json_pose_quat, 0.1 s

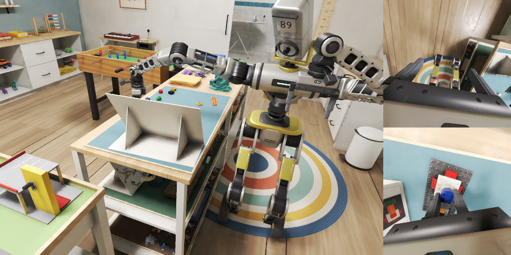R 123 -746 85, 0 0 -100, -91 -41 0, 31. L 398 67 347, 0 0 -100, 0 -100 0, 110. Base. Camera 1193 -65 667, -82 -27 -50, -34 94 5
{"right": {"position": [0.123, -0.746, 0.085], "rotation": [0.001, 0.839, -0.544, -0.001], "gripper": 0.031}, "left": {"position": [0.398, 0.067, 0.347], "rotation": [0.000, 1.000, 0.000, 0.000], "gripper": 0.110}, "base": [0.000, 0.000, 0.000]}

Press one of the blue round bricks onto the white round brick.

{"right": {"position": [0.124, -0.746, 0.079], "gripper": 0.000}}
